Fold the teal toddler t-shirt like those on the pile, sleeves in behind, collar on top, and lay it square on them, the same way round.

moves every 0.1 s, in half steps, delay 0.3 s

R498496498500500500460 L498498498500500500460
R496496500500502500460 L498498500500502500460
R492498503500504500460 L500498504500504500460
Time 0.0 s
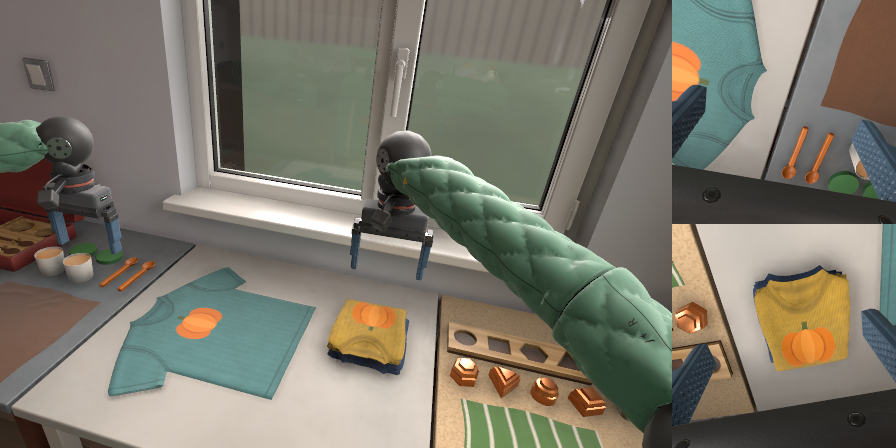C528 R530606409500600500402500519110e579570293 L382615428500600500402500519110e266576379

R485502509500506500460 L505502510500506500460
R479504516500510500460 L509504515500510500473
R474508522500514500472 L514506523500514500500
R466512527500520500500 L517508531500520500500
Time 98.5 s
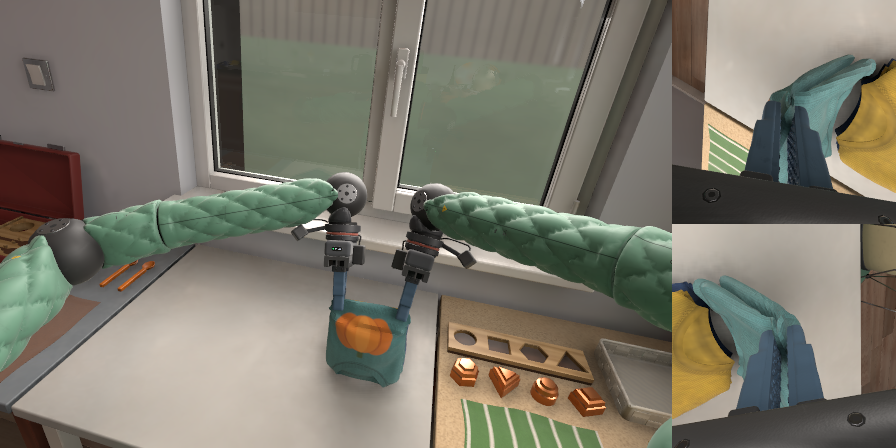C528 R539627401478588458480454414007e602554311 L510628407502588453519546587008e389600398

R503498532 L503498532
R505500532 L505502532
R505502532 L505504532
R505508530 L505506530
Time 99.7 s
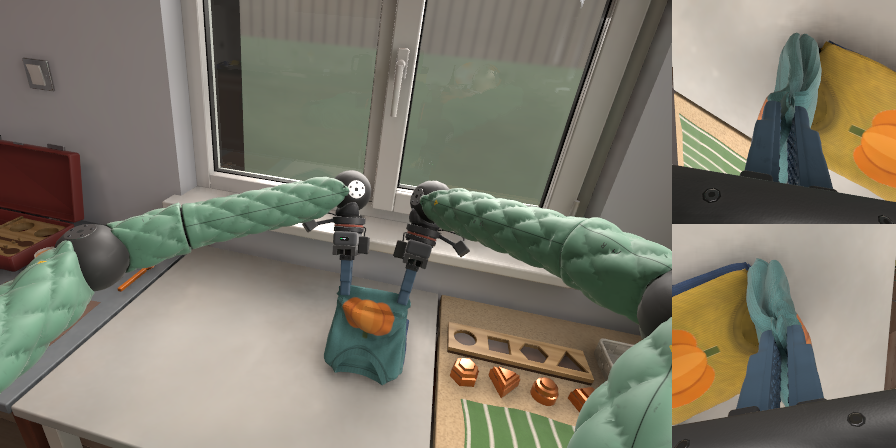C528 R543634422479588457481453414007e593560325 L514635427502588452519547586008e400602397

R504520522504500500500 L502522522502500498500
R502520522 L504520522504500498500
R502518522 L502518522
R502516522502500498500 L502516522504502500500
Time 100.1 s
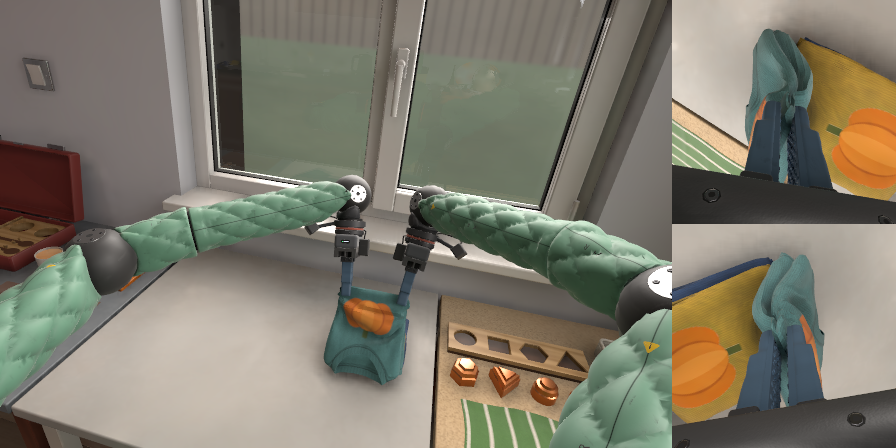C528 R544639427478588458480454413007e591563329 L515639433502588453519546587008e402604397

R502518522504500498500 L502516520
R504516520 L502516518504500500500
R504514518 L502514518
R501510514502500500500 L499510514
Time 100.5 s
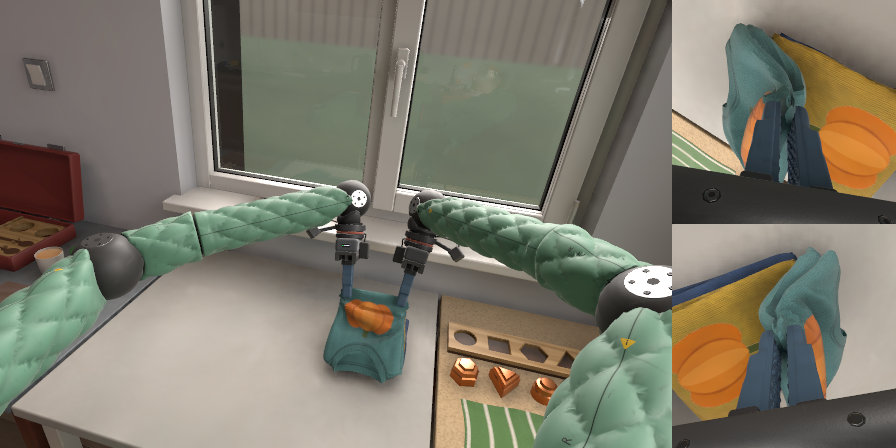C528 R545643431479589459480455413007e589566333 L516643437502589455520544588008e406606397

R499506510 L499508510
R499504506 L499506506502500500500
R498500502502502498500
R500498500 L498498500
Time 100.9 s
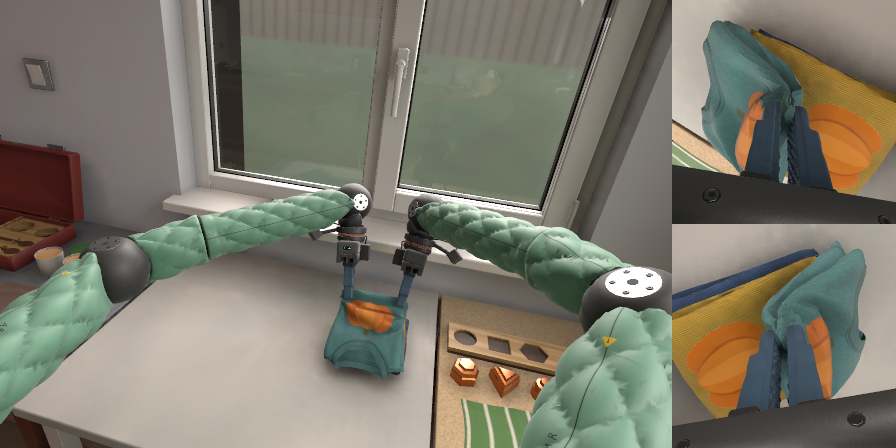C528 R546646435479590461480457412007e588568336 L516647441502590456519543588008e408607397

R498496498502500500500
R498496498
hold
hold
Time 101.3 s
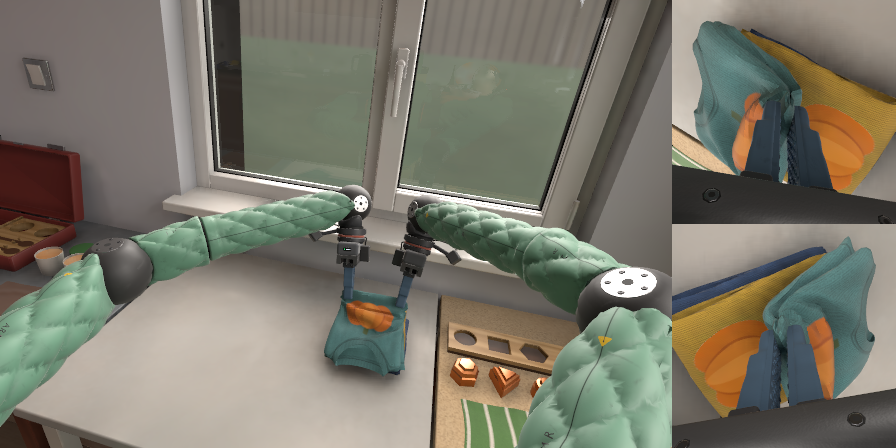C528 R546647436480590462480458412007e588569336 L517648442502590456519542589008e408607396

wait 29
R498498500 L498498500
R498498502 L498498502
R501500506 L499502506502500498500
R501502510502500500500 L501504508
R501508514504500498500 L501508512504500500500
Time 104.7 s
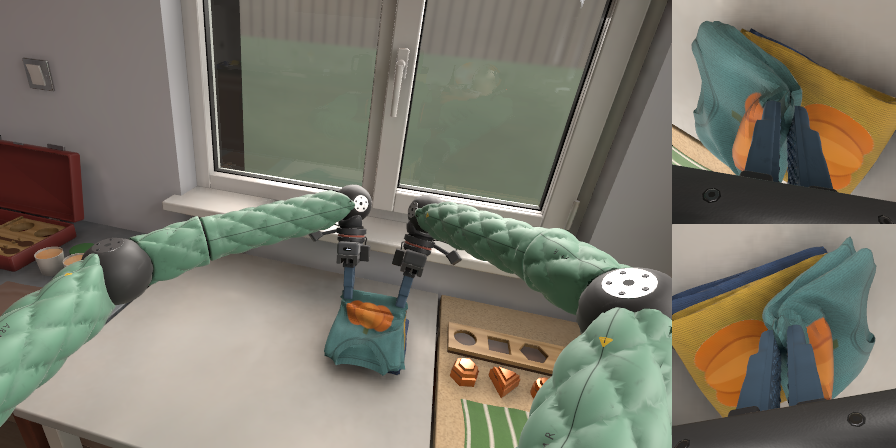C528 R546647437479590462480458412007e587569336 L517648442502590456519542589008e409607396

R501510516504500498500 L501510514504502500500
R501512516504500500500 L501510516504502498500
R501512516504500500500 L502512518506500498500
R502514518506502498500e488544527 L502514518
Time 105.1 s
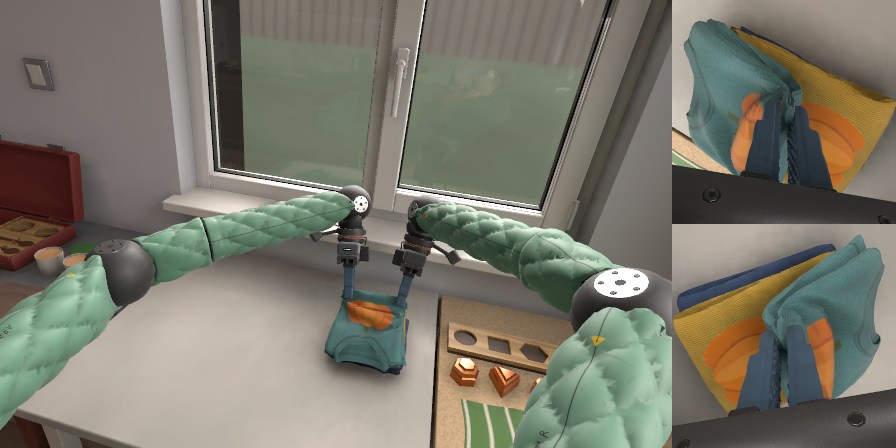C528 R547649440480591463480459411007e586570338 L517650445503591458520541589008e411608396

R502514518e490548525 L499514516504500500500e537508489
R503514514504500500500 L499512514504500500500
R501510512504500500500 L501508512
R499504508 L499508506504500500500
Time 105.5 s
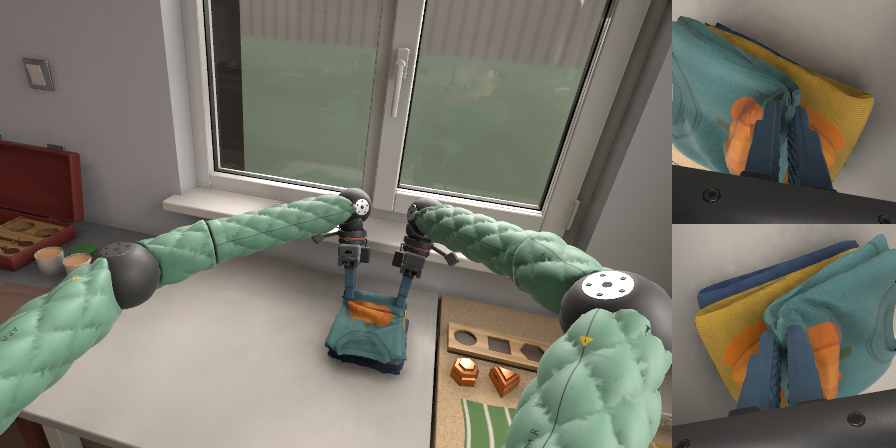C528 R547652443481592466479462410007e586575340 L518653449504592460520538590008e413609396

R498502504 L498504502
R498500500
hold
hold
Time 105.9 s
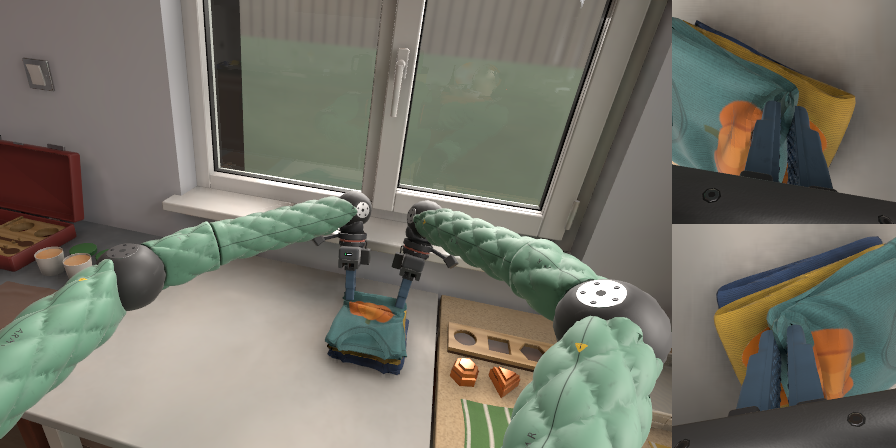C528 R548655446480593467479464409007e585577341 L518656451504593463520536591008e414609395

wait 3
R498496498500500500523 L498496498500500498523
hold
hold
L498498496500500500497
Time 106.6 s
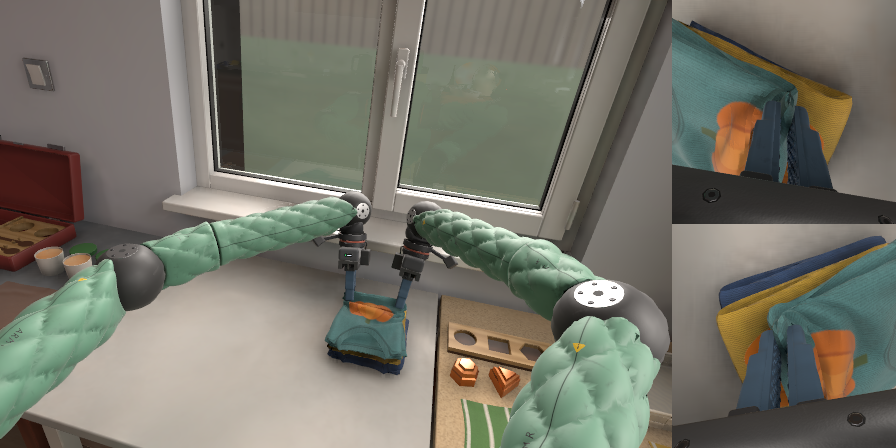C528 R548655446480593467479464409007e585577341 L518656452504593463520536591008e414609395

L498498496500500500490
hold
L498496498500500500510
hold
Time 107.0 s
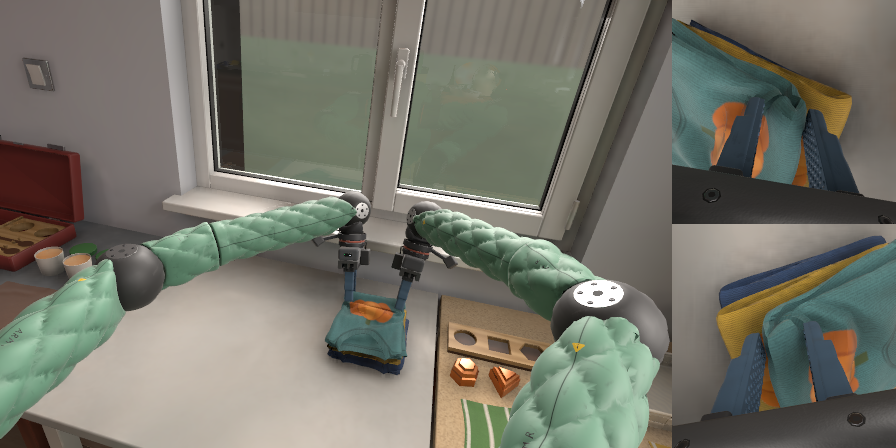C528 R548655446480592467479464409030e585577341 L519656452504593463520536591021e414609395

hold
hold
hold
hold
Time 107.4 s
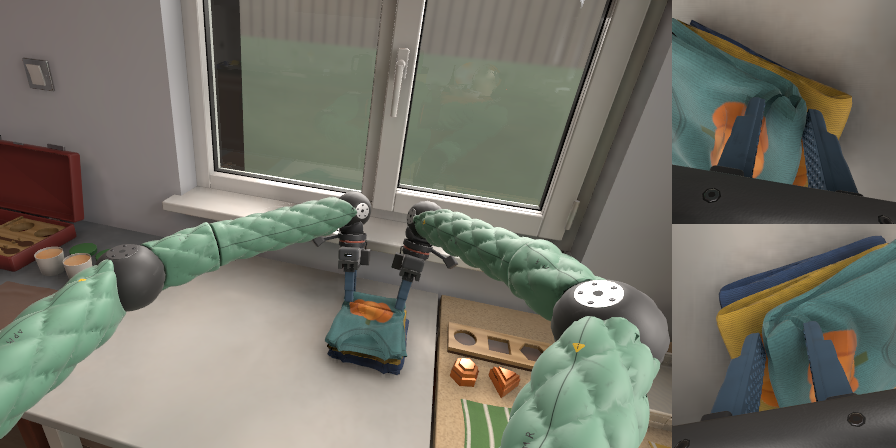C528 R548655446480592467479464409030e585577341 L519656452504593462520536591031e414609395

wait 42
R498496500 L498496500
R498496504502500498500 L498496504502500500500
R501496508504500498500 L499496506504500500500
R501494510506500499500 L499496510506500498500
R501494512510500499500 L499494512508500497500
R501492514512500497500 L499492514512500497500
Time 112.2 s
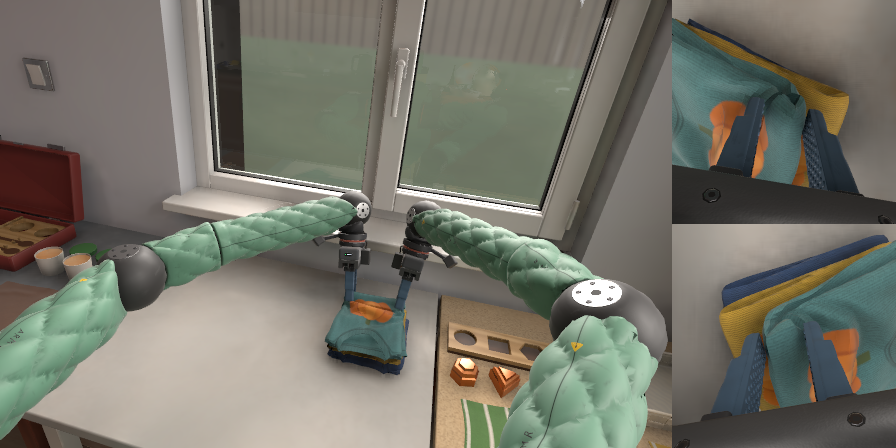C528 R548655447481593469479465409030e584577342 L519656453504593464520534592031e415609395

R501490516516500495500 L501490516516500497500
R502488518518500495500 L501488516518500496500
R502484518520500496500 L503486516520500496500
R501480516522500496500 L501480516524500494500e500488500
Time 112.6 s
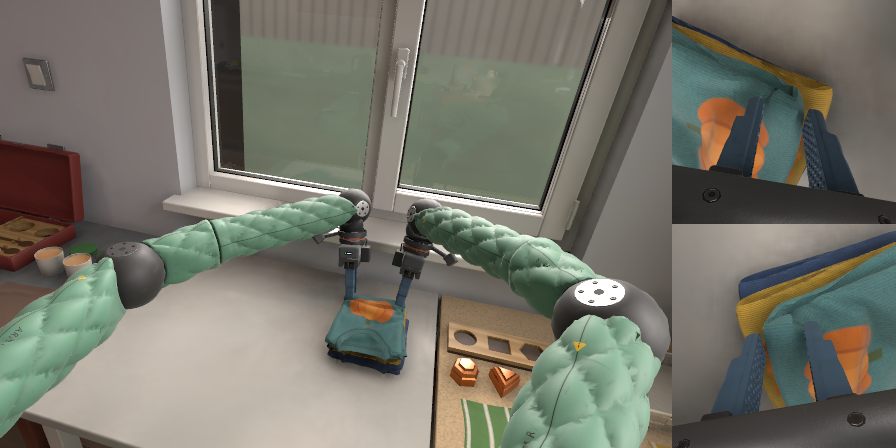C528 R549655451483596476479473406030e585575341 L519655456506596471520527594031e414607395

R503476514524500494500 L499476516524500494500e498482500
R501474510520500494500 L499472510520500494500e500490500
R499468506516500497500 L500472504514500497500e508496497
R498468502512500497500 L498468502510500497500
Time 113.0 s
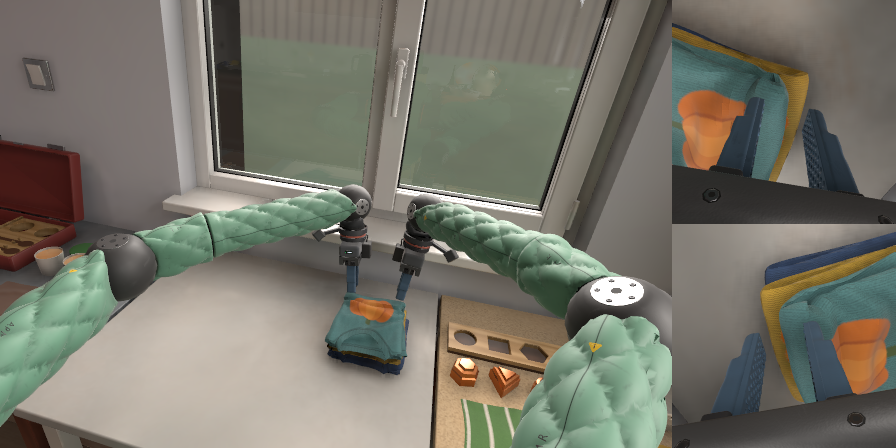C528 R550652454486599491478488403030e588572337 L520652460509599487521511597031e409602396

R500466500508500499500 L498466500508500497500
R498460498506500499500 L498460498506500499500
R498460496 L498460496504500500500
R498462496502500498500 L498462496
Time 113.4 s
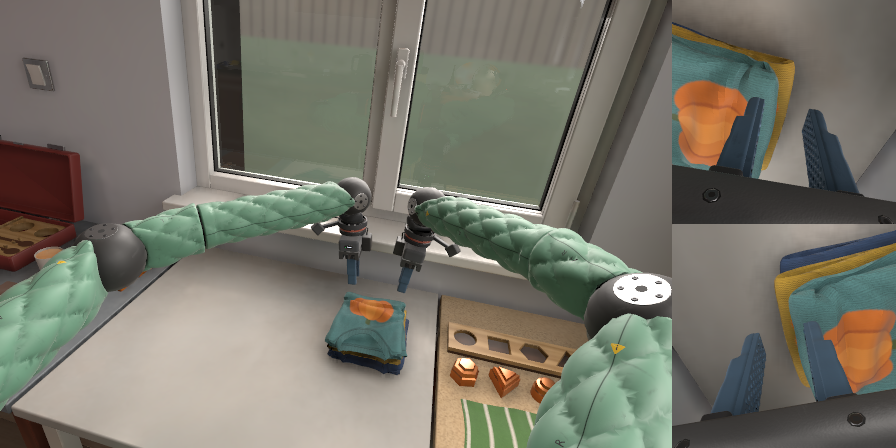C528 R550645456488599500478497402030e590568334 L520646461511599495521503598031e406599396

R498468498 L496468498502500500500
R498476498 L498476498
R498486498 L498486496
R498492498
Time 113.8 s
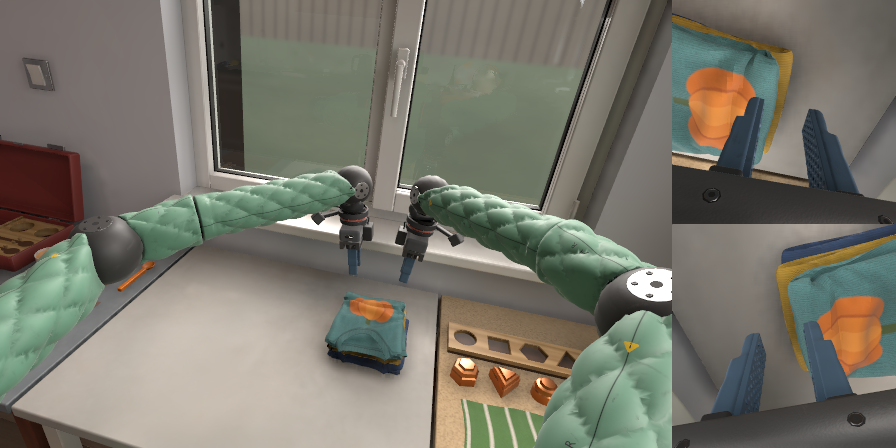C528 R550638455489599502478499402030e590565332 L520639461511599497521500598031e406595396

hold
hold
R495496492502500500496 L498496494500500498496
R495496488 L497496488
R492498481500500502496 L498498478e508506499
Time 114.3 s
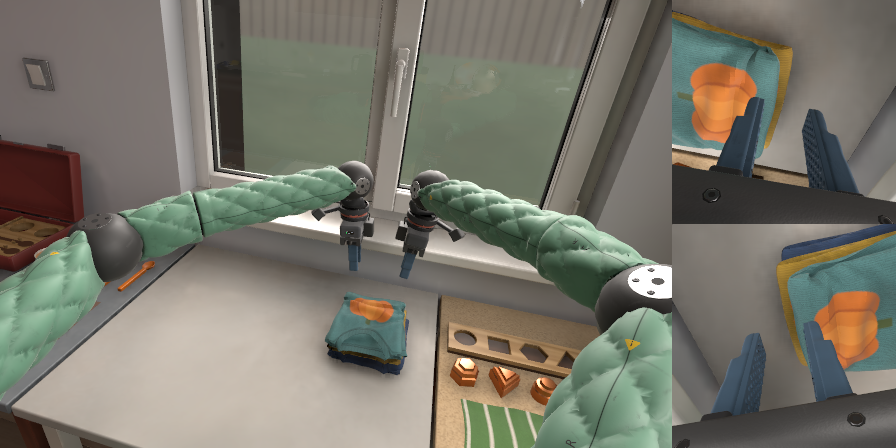C528 R550637455489599502478499402030e589565332 L520637461511599497521500598031e406595396

R488502473 L497502470500500500496
R487506467500500500496 L497506468
R485510465500498500500e506506498 L497510464500500498496
R485514465 L499514464
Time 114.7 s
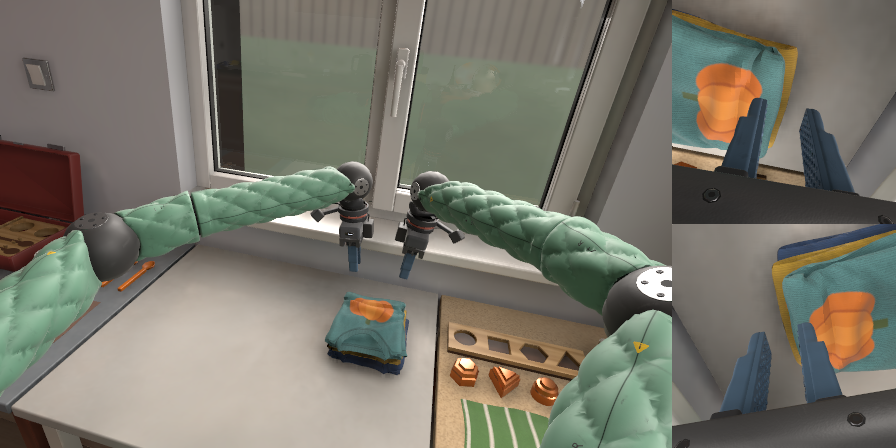C528 R549637452488599502478500402022e592564329 L520638457512599497521500598023e403594396

R485516469500500502500 L497518466500498498500
R488522473500500502500 L497524470
R490526475 L498526474
R490532477500500502497 L500530478498500498500
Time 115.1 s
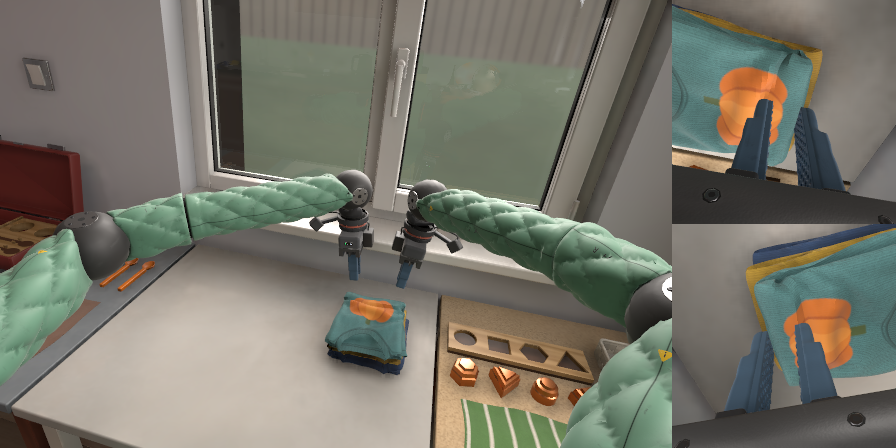C528 R546640446488599503479500402018e595563325 L520641451513599497521500598019e398596397

R492534481500500502500 L498532480500500498497
R493538487 L497536484500500498500e502528502
R493540489 L499540486e508528501
R493538493500498502500 L499538492500500498500e510530501
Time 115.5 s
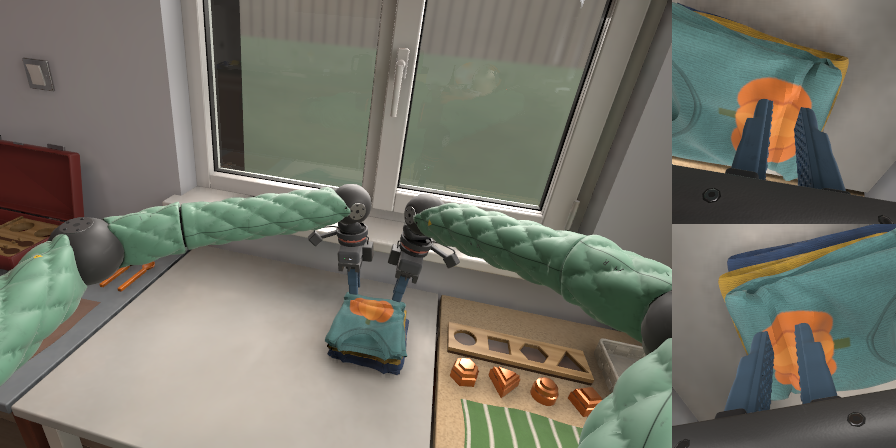C528 R544647441486599503479500402016e598566323 L520647446514599497520500598019e396600398

R496534494 L499532494
R498524496 L498522496500498498500
R498512496 L498514496
R498502498
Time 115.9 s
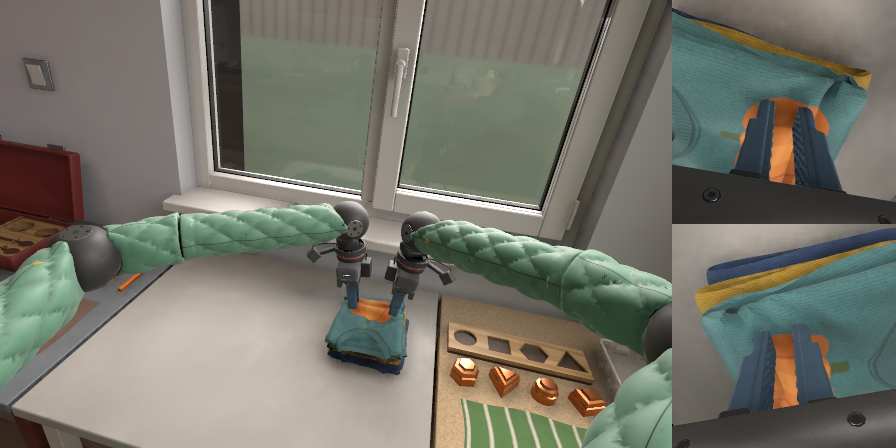C528 R544656439485599503480499402015e600570324 L521656444515599497520500598016e394604398

hold
hold
hold
R498498502500500500540 L498498502500500500540
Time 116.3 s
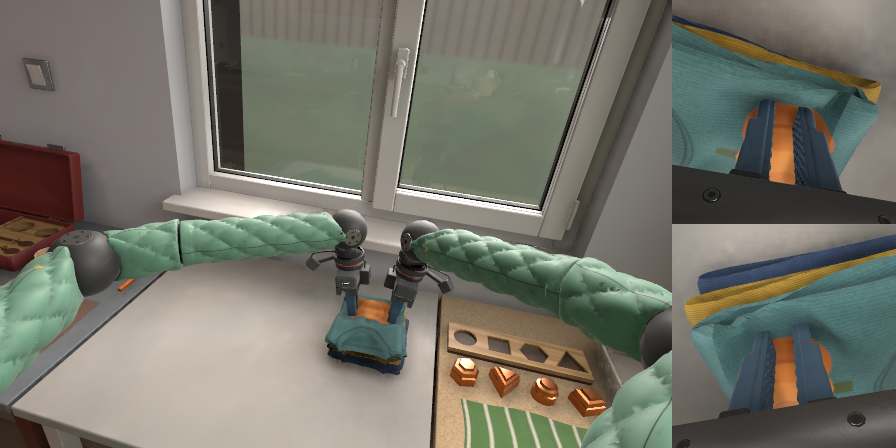C528 R543659439485599503480500402015e600571324 L521659444515599497520500598016e394605398

R498498504500500500540 L498498504500500500540
R500498504500500500540 L499498506500500500538
R500496504500500500530 L498498504
L500498502
R498498502 L498496502
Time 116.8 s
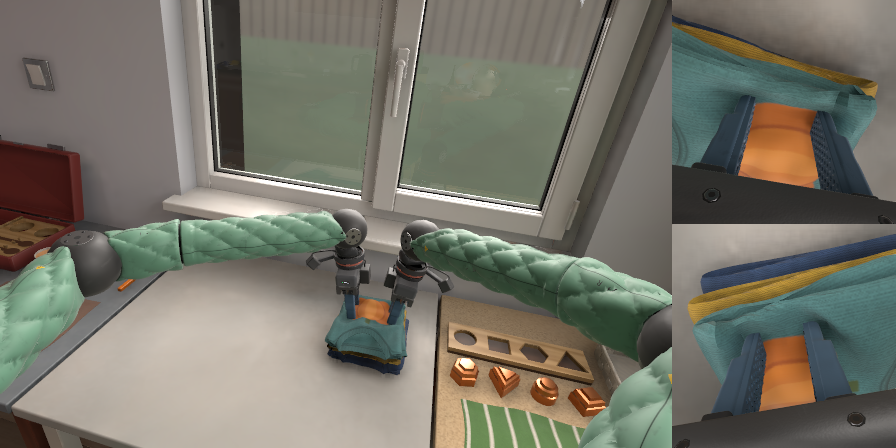C528 R544659440485599502480499402059e599571325 L521659445515599497520500598060e395605398

R498498500
R498494500 L498494500
R498490498 L498490498
R498484498 L498484498
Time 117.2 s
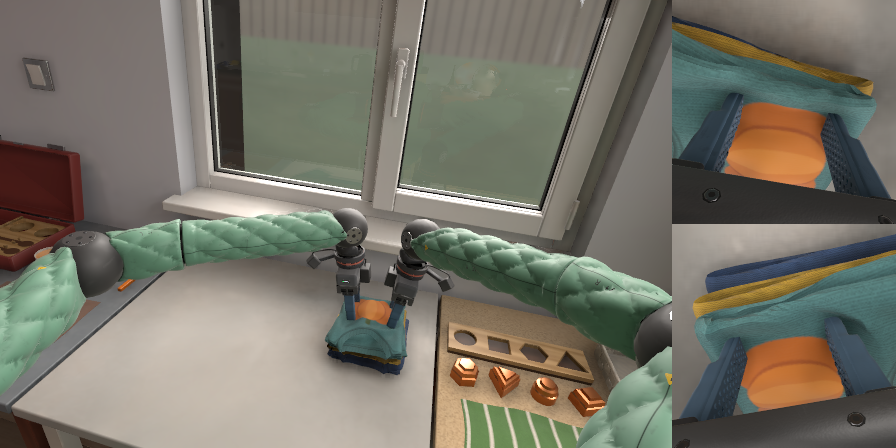C528 R544659441485599502480499402059e599571325 L521659445515599497520500598060e395605398

R498470496 L498472496
R498458494 L498460494
R496452494e489488507 L497452492
R496452494 L498452494
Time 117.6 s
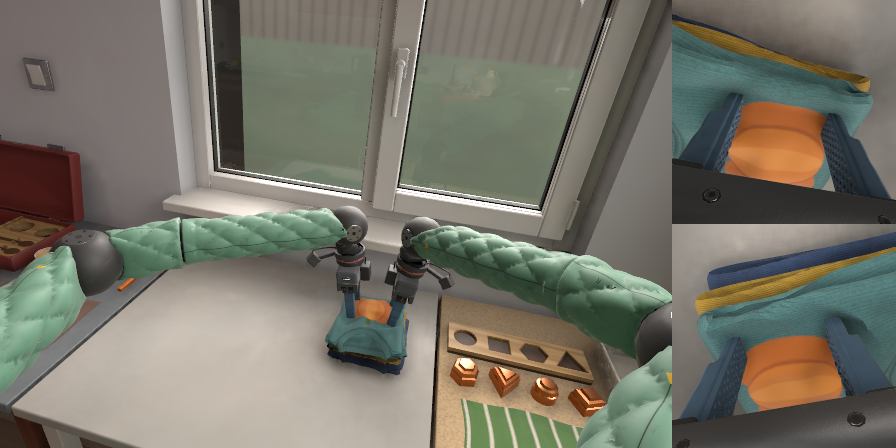C528 R544656441485599502480499402059e599570325 L521656445515599497520500598060e395604398

R496454494 L498454496e518482496
R500456496 L496456496
R498454496 L498454494
R498456494 L498456494
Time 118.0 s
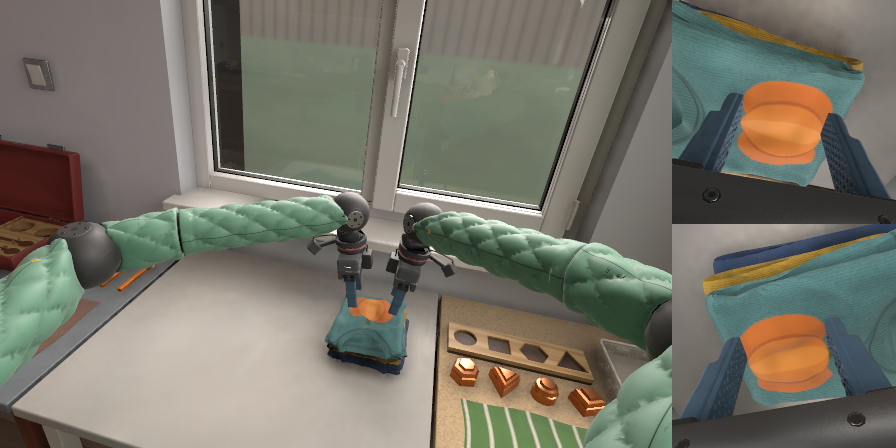C528 R543647440485599503480499402059e599565323 L521647444515599497520500598060e395599398

R496464496 L498466496
R498476496 L496478496
L498488498
L498494498
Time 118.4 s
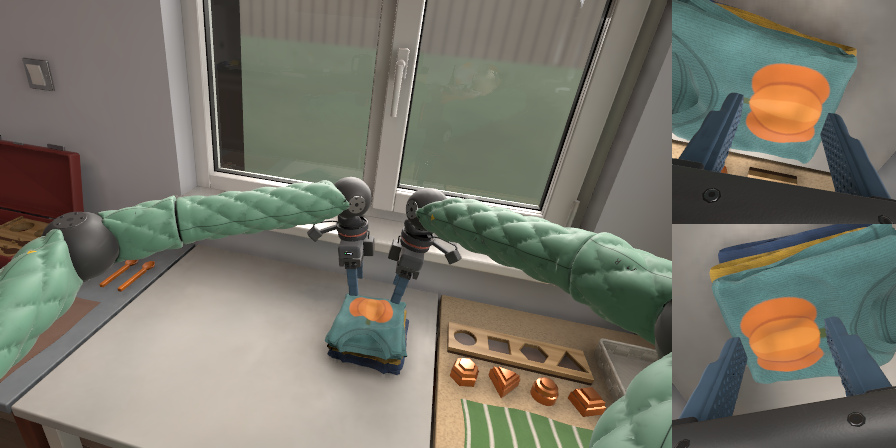C528 R543639439485599503480499402059e599563321 L521639444515599497520500598060e395595397

R498496498
hold
hold
hold
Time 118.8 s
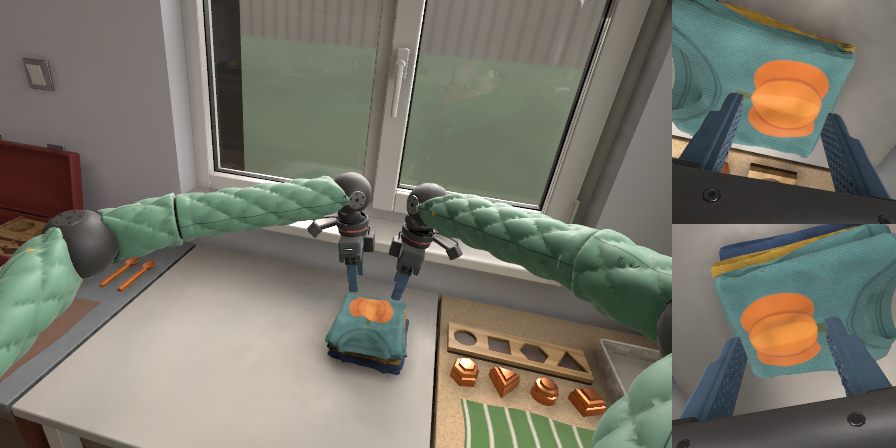C528 R543638439485599502480499402059e599562321 L521638444515599497520500598060e395595397

R500494498502500498540 L496494498500500500540
R502490496500500498540 L492488497500498500540
R503480494500498498540 L486480495500494500540
R505472490500496498540 L479474494500490502531
R509466485500496498527 L469468491500486502500
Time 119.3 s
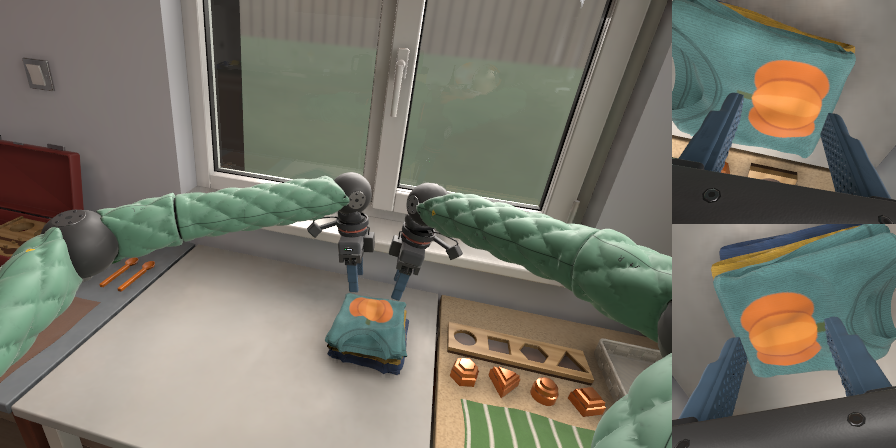C528 R544637439486599503480500402059e599562320 L520637444515599497519500598068e394594397

R512462481500496498500 L463462485500484502500e482484500
R514458477500494496500 L456460484500482504500e478480498
R516458473500494496500 L452460480498482504500e476482498
R519460468500494496500 L448462478498482504500
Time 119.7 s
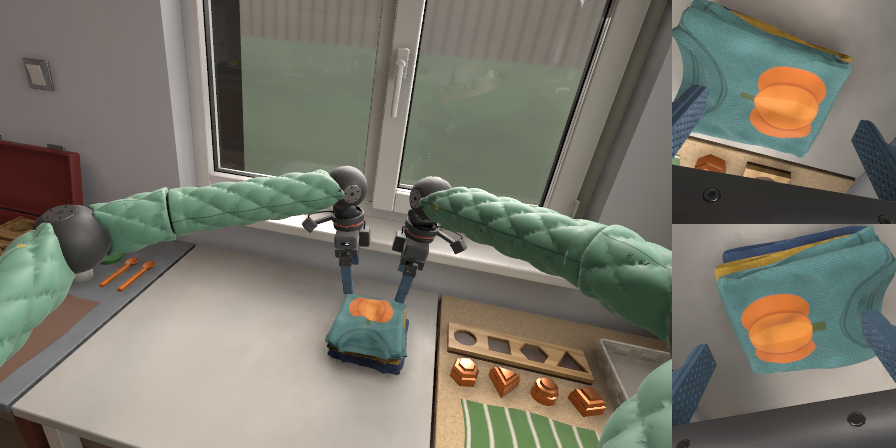C528 R546632437486599502482500402110e600559317 L515632442514599498511500599110e389590397

R521460466500494496500 L444464477498482502500
R519464462500494496500 L443470471500482502500
R523466460500494496500 L437470469500480504500
R524468456498494496500e512496477 L433472466498480504500e451486492
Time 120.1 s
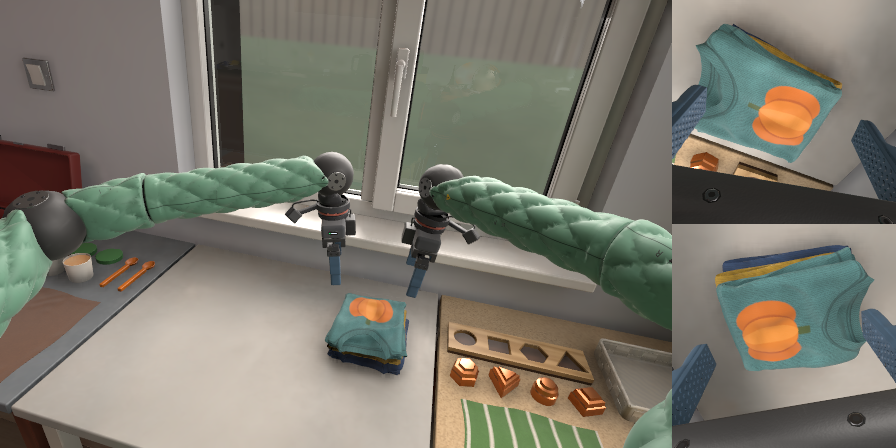C528 R550623430489599502487500401110e603556311 L504624438511599500496501600110e379585396

R524472452498494496500e514496475 L433474464498482504500e449486490
R524472450500494496500e518500472 L431478462498482504500e447490490
R526474448500494496500e520504470 L428480458498482504500
R528478445500494498500e521506466 L424484458498482504500
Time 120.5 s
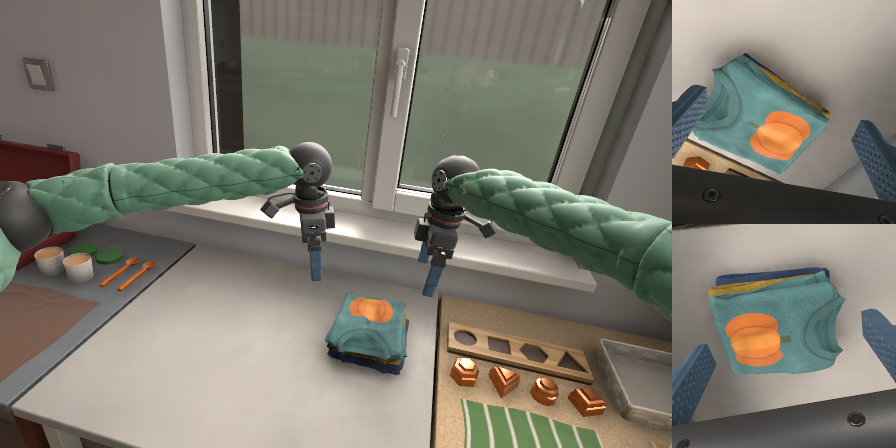C528 R555618423491600501491500400110e607554303 L492619432509600501483501599110e365581394

R524482446498496498500 L428486458498482502500
R520484452498496498500 L439490463498486502500
R517488460500496496500 L449494468500490502500
R512492473 L466494479500492502500
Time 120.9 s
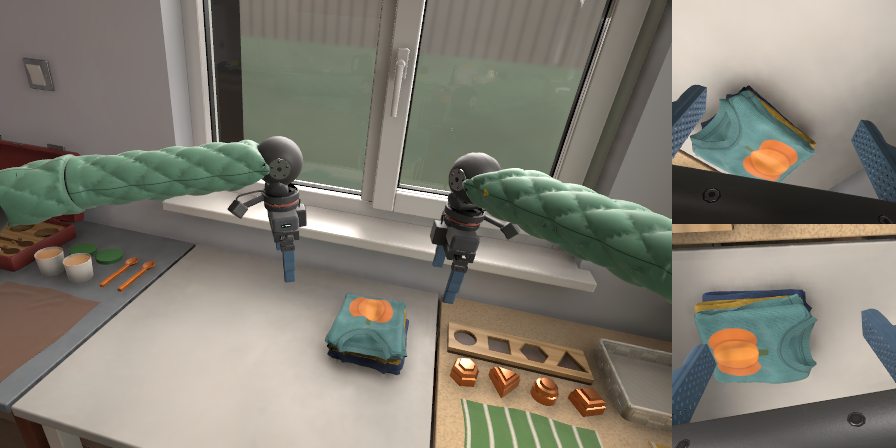C528 R561613412493600501495500400110e613554292 L477616424506600502471500596110e351578390

R509494483 L477496486
R501496492
hold
L496496498
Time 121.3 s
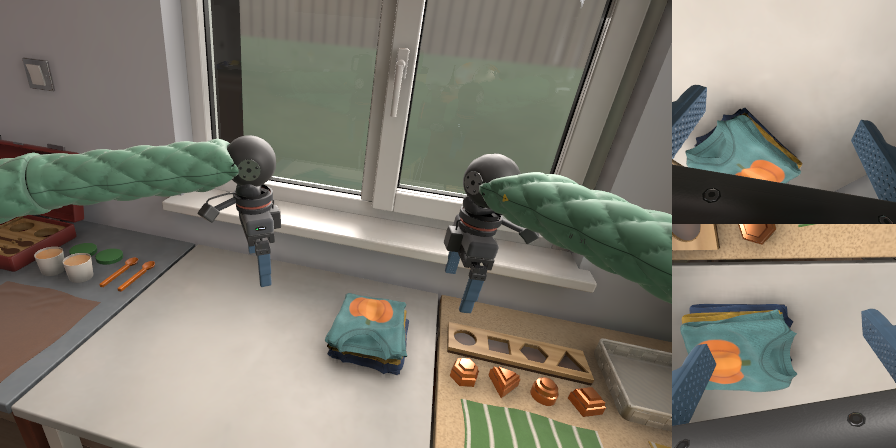C528 R564611404495600500497500400110e616556287 L468615418505600503463500593110e343578388

hold
hold
hold
hold
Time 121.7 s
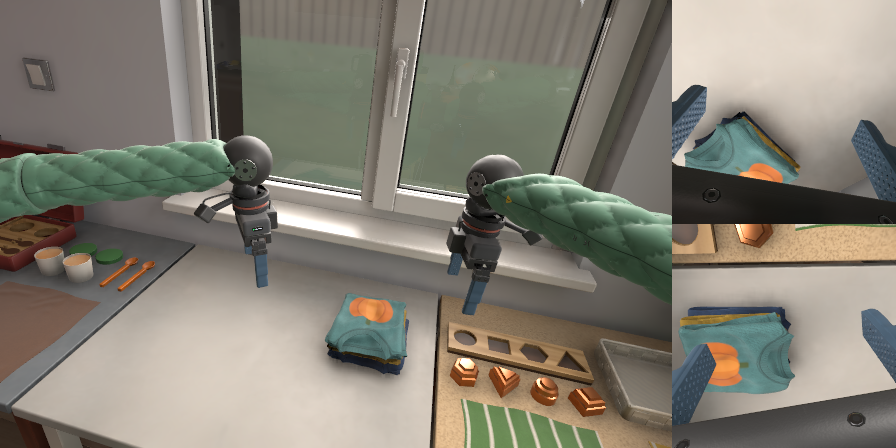C528 R565612404495600500497500400110e616556286 L467615418505600502463500593110e343578388

hold
hold
hold
hold
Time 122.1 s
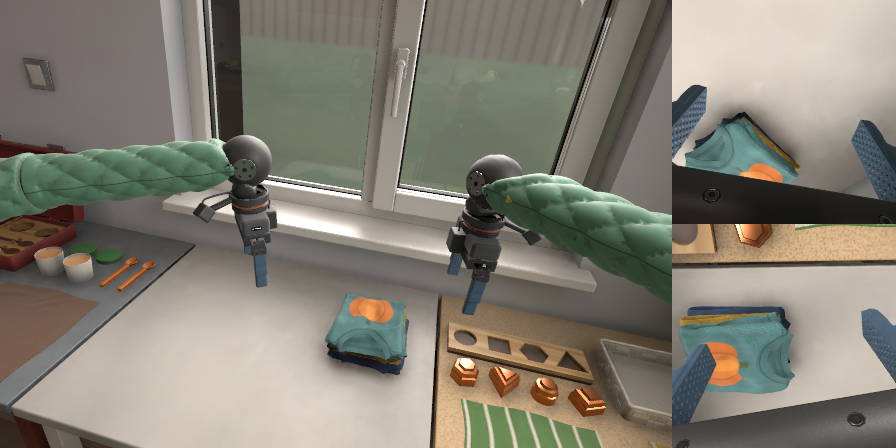C528 R565612404495600500497500400110e616556286 L468615418505600502463500593110e343578388

hold
hold
hold
hold
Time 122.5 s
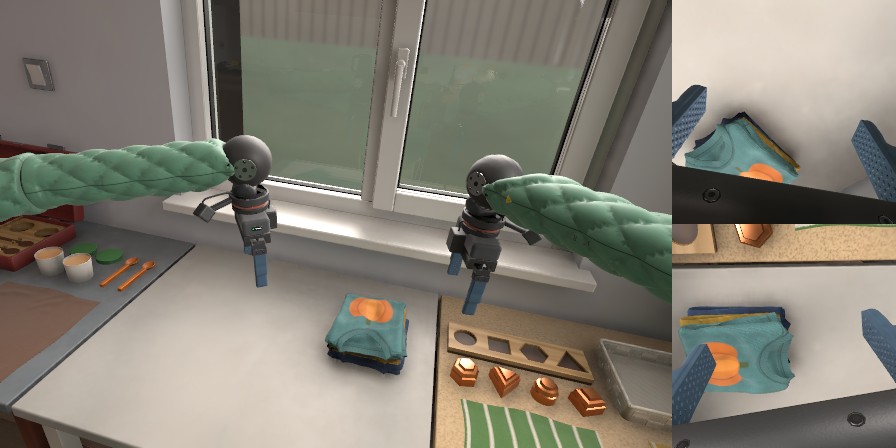C528 R565612404495600500497500400110e616556286 L468615418505600502463500593110e343578388

done
